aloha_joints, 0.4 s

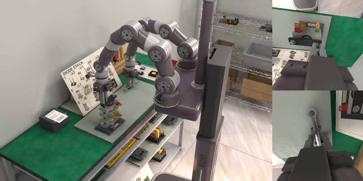R joints 15 59 24 76 0 22 -93, 468 -295 28, -2 0 -100, 98 -19 -3, 35. L joints -1 16 33 99 1 31 165, 422 182 221, 0 -1 -100, 25 97 -1, 12. Torso joints 836. Base. Camera -354 1568 1324, 32 -77 -55, -92 -39 0
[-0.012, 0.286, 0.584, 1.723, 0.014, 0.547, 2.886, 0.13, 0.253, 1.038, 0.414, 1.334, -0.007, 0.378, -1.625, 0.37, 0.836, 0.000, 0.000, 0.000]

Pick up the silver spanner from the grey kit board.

[-0.011, 0.292, 0.591, 1.723, 0.012, 0.537, 2.887, 0.00, 0.253, 1.039, 0.414, 1.333, -0.006, 0.381, -1.625, 0.00, 0.836, 0.000, 0.000, 0.000]
